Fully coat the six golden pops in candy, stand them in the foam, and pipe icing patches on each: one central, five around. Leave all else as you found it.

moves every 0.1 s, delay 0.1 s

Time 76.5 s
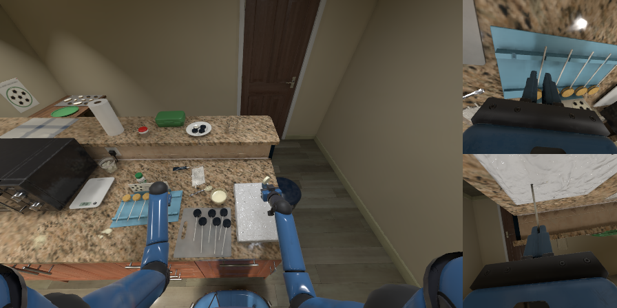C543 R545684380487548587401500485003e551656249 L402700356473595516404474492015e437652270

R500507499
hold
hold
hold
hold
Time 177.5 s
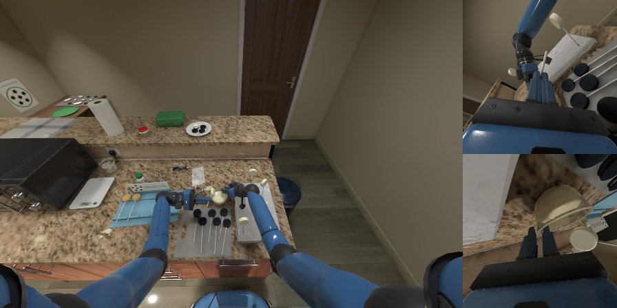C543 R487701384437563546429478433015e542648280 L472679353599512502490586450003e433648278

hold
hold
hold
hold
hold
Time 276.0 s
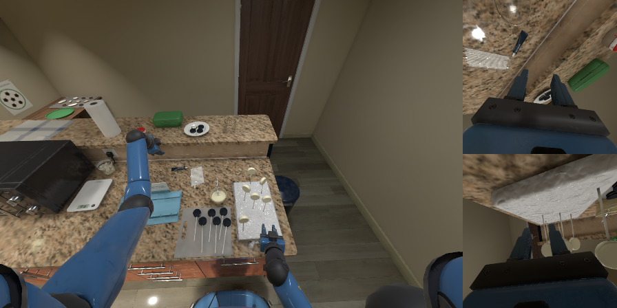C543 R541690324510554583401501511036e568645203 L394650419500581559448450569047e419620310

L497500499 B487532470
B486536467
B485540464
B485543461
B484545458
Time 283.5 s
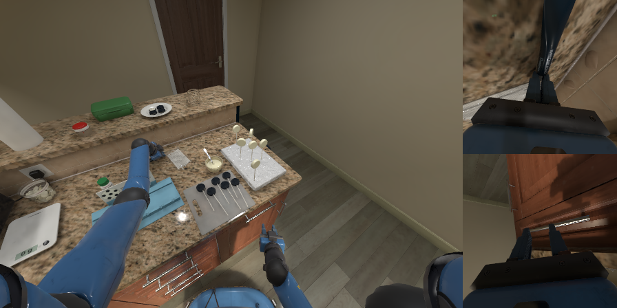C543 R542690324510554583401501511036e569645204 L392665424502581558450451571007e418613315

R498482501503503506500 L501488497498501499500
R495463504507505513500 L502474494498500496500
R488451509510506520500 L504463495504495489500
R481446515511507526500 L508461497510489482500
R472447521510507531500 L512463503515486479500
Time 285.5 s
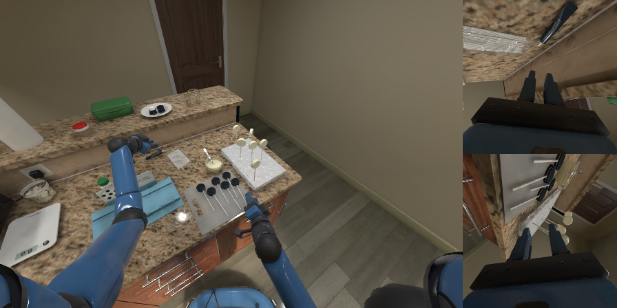C543 R520648341491533594436426520036e565652220 L386636413511564576416465541034e413627301

R500500501 L451489461488499512500
L451490460487498511500
L450489459487497510500
L450488458487496510500
L451488458488495510500
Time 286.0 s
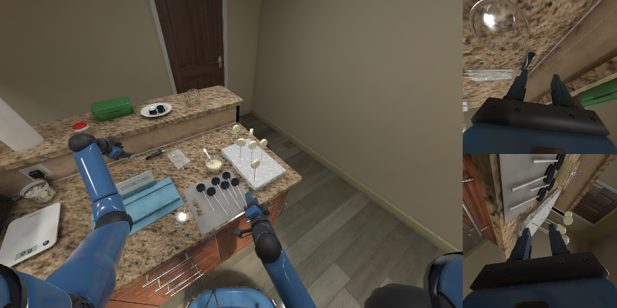C543 R520648341491533594436426520036e565652220 L359630390493579561422458547048e402623298

L451487459490494509500
L451487459490493508500
L451488459489493506500
L451488459488493504500
L453488460488492502500
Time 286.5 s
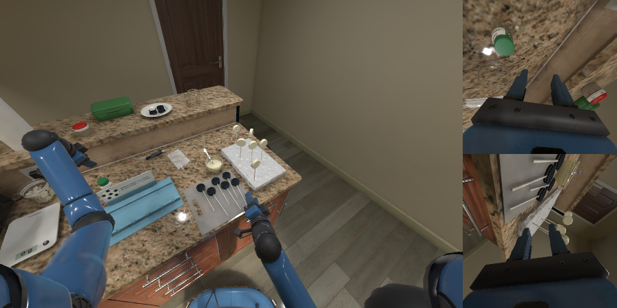C543 R520648341491533594436426520036e565652220 L335624370477587544423456547048e393619296

L461489464490493501500
L470491472492494500500
L483495484495496499500
hold
hold
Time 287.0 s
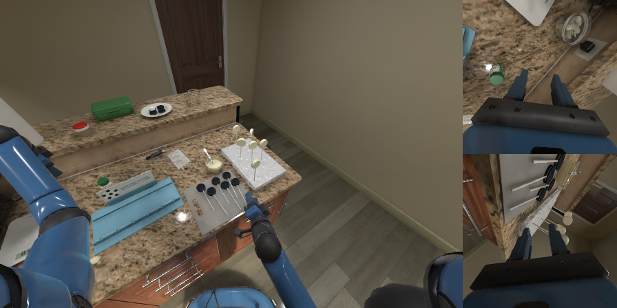C543 R520648341491533594436426520036e565652220 L316620354472592527419463545048e383609294

hold
B500500499
B501499491
B502498477
B503497461
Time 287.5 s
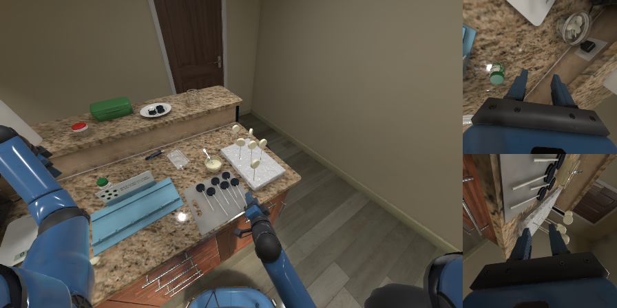C543 R520648341491533594436426520036e565652221 L316620354472592526419463544048e383609295

B504495448
B505494439
B506494434
B506494433
B505494437
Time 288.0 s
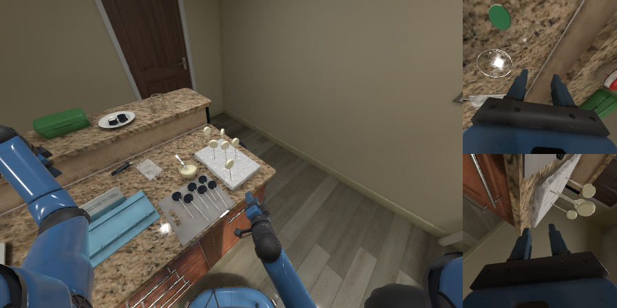C543 R520648340491533594436426520036e565652220 L316620354472592526419463545048e383609294

B504495445
B503497457
B502498472
B501499488
hold
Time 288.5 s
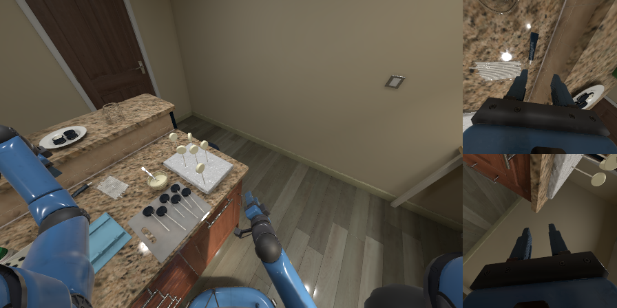C543 R519648340491533594436426520036e564652220 L316619354472592526419463545048e383609294

hold
hold
hold
hold
L501512504
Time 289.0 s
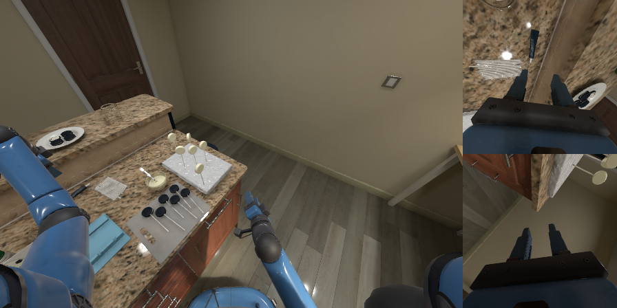C543 R520648341491533594436426520036e565652220 L316620354472592526419463544048e383609294

L500527509499500499500
L500541514499501499500
L500549518
L501555519
L502552519
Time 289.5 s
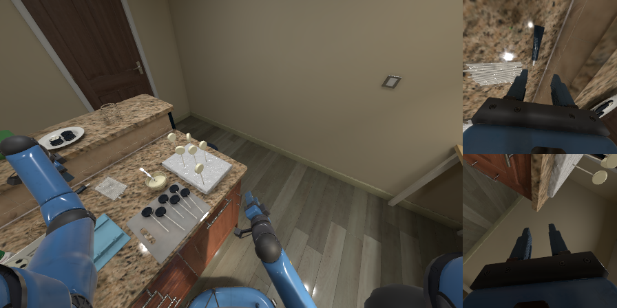C543 R520648341491533594436426520036e565652220 L316636359473593525419464546048e386612295

L502543515501501501500
L501531511
L500517506
L500505502501500501500
hold
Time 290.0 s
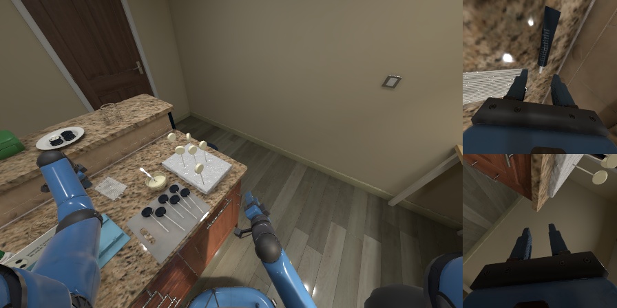C543 R520648341491533594436426520036e565652220 L316657367473593526419463546048e389614296

L500499500
L500499500500500500492
L499502501
L498505502
L498506502
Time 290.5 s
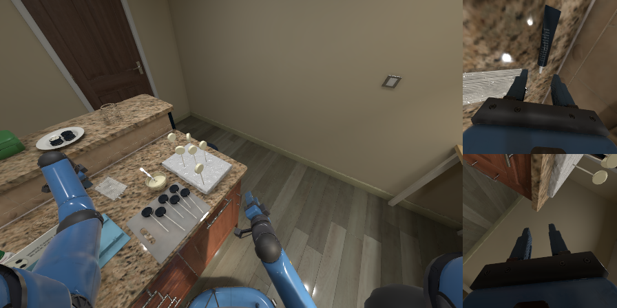C543 R520648341491533594436426520036e565652220 L316657367472592527419463546048e389614296

L498506502500500500492
L497508502
L497511502500500500492
L496513503
L496513504500500501492
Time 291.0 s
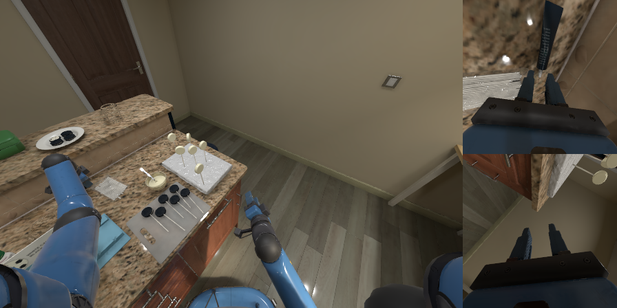C543 R520648341491533594436426520036e565652220 L315662368473592526419463546024e388612297

L497508503
L499504501500500500493
hold
L500499500500500500497
hold
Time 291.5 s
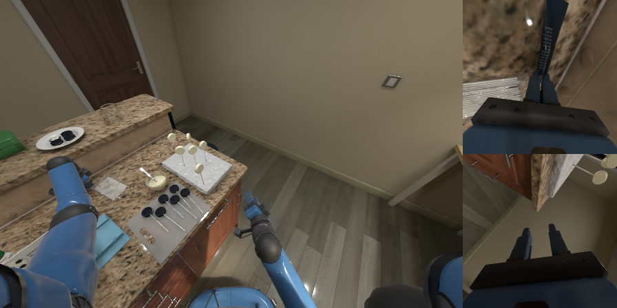C543 R520648341491533594436426520036e565652220 L313666369472592526419463546008e387609298

L500499500500500500497
hold
hold
hold
hold
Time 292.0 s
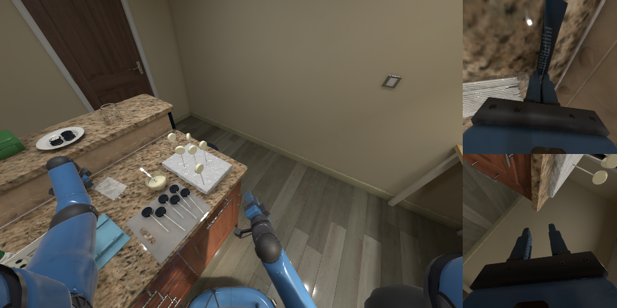C543 R520648341491533594436426520036e565652220 L313666369472592526419463546007e387609298

hold
hold
hold
hold
L501494499
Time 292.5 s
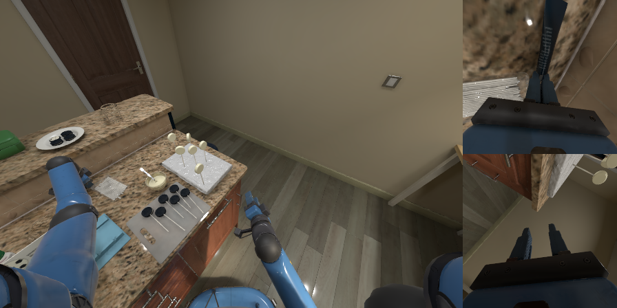C543 R520648341491533594436426520036e565652220 L313666369472592526419463546007e387609298

L502488498
L502485498
L502485498
L503485498
L502487498
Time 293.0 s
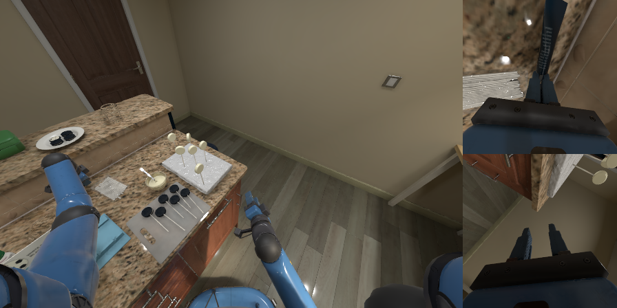C543 R520648341491533594436426520036e565652220 L314659369472592526420463546007e388611297

L501492499
hold
hold
hold
R485490507500499509500 L516494501502495495500
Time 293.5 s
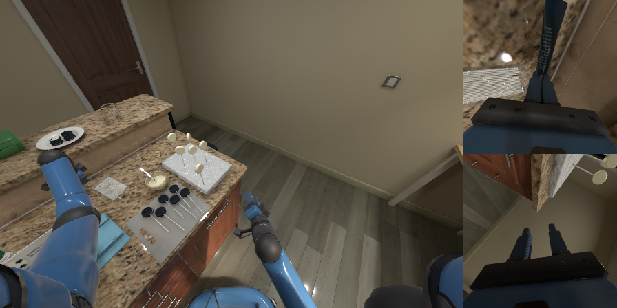C543 R520648341491533594436426520036e565652220 L315656368472592526419463546007e388611297

R469479515500498520500 L533488504503489491500
R458472521498497529500 L546484507507483488500
R452469524494496535500 L554481509511479486500
R451468523491496537500 L556480510515476486500
R452468521488495537500 L555479511518474486500
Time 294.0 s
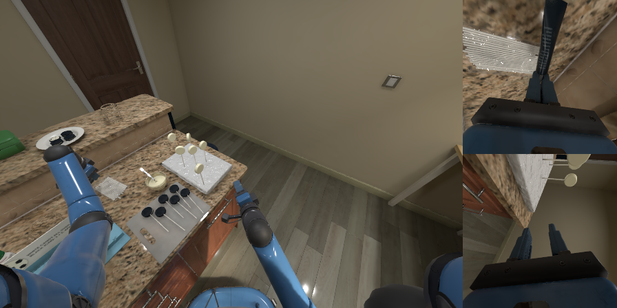C543 R503637349474529592470407521036e556656235 L333650370481593531406474522007e395620296

R453469520485494536500 L553480510519474484500
R454470520483493534500 L551480509519475482500
R455471520480492532500 L551480509517476479500
R455471519477491531500 L552481509515477477500
R454471519475490529500 L553481509512478475500
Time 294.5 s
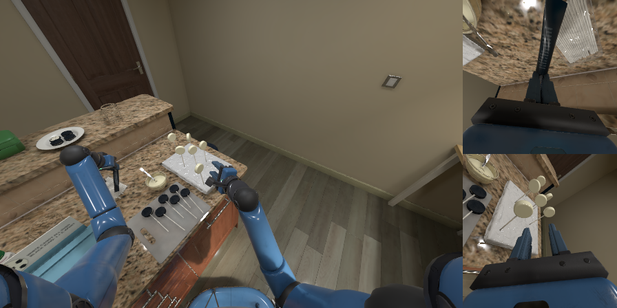C543 R474619362443528577532421553036e538652266 L365637376490582556406511466007e410635290

R454471519473489526500 L555481509510479472500
R454472518470488522500 L558481509506480470500
R453474518468488519500 L561485508503483470500
R453481519466489515500 L563494508498485471500
R454491519465490511500 L560504507493487472500
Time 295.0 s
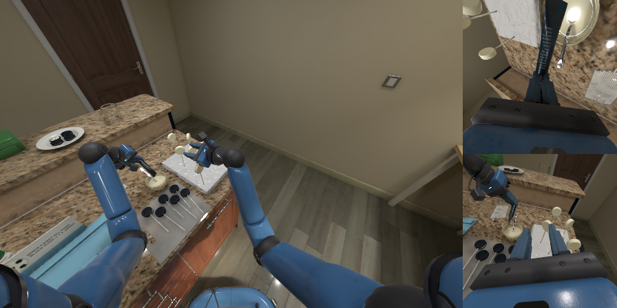C543 R448604373417532546541479589036e524635295 L396629380508576564443557440007e419638291

R459508516464492507500 L544517503489489477500
R467524512463494503500 L526526500488492482500
R479536507466497501500 L511519499492495490500
R490539502472499499500 L503506499
R498526499483500499500 L501500499
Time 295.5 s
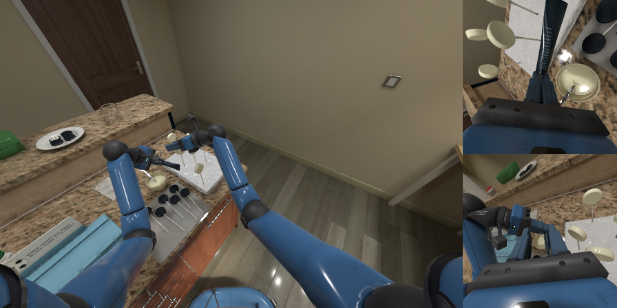C543 R431614379410542511530542585036e518620307 L412637381523581554473559424007e423639291

hold
hold
hold
R500501500
L499500500500500499500
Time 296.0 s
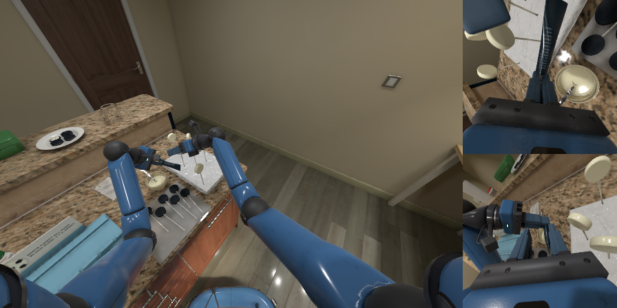C543 R430618379410543507531550581036e518620308 L412637382523581554473559424007e423639292

R500501500
R499501500
hold
hold
hold
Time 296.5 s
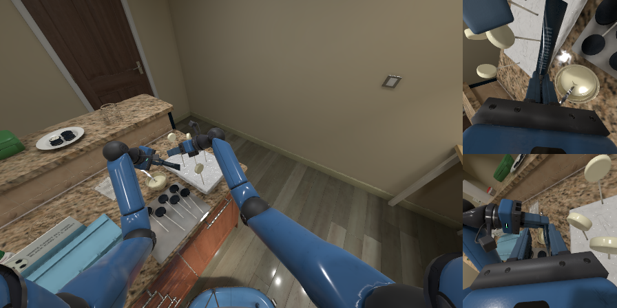C543 R430619380410543507531550581036e518620308 L412637381524581554473559424007e422639291

hold
hold
hold
B500500504
B499501515
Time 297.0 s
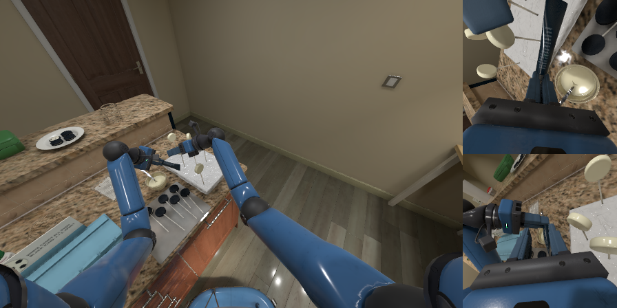C543 R430619380410543507531550581036e518620308 L412637381524581554473559424007e422639291

B497503531
B496504546
B495504557
B495505564
B495505566
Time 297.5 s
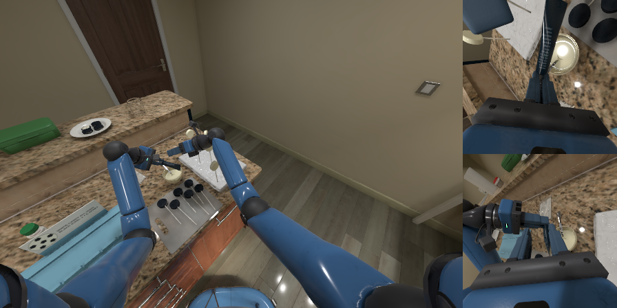C543 R430619379410543507531550581036e518620308 L412637381524581554473559424007e422639291

B495505564
B495504558
B496503547
B498502533
B499501517
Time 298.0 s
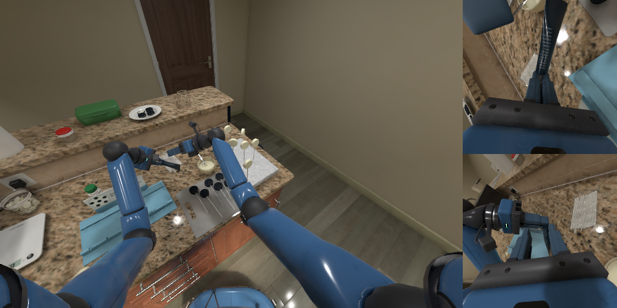C543 R430619380410544507531550581036e517620308 L412637382524581554474559424007e422639291

R503500501
hold
hold
hold
hold
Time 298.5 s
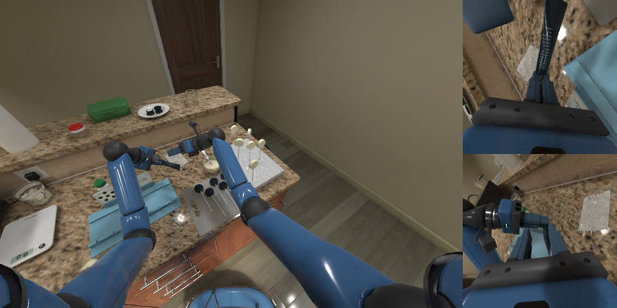C543 R430619379410543507531550581036e517620308 L412637381524581554473559424007e422639291

hold
hold
hold
hold
hold
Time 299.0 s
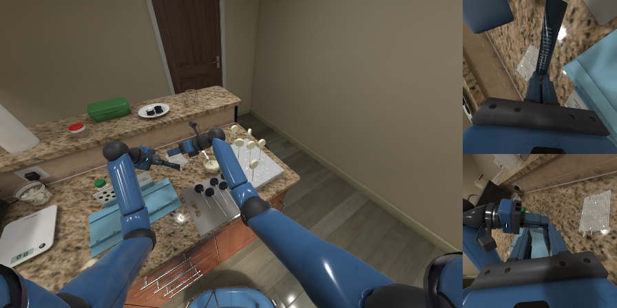C543 R430619379410543507531550581036e518620308 L412637381524581554473559424007e422639291

hold
R493506502
R486512505501501501500
R482517504
R482520502501500500500
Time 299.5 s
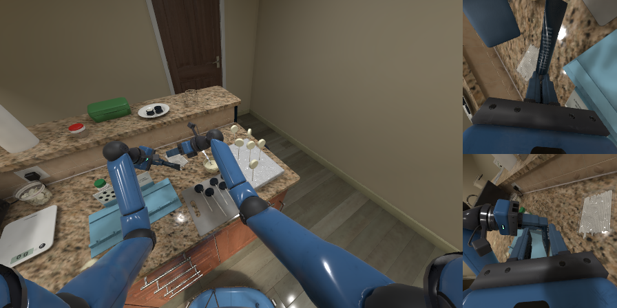C543 R427622381410543508531550581036e516619308 L412637381524581554473559424007e422639291

R487519498
R492515495499500499500
R497508496 L500499499
hold
hold
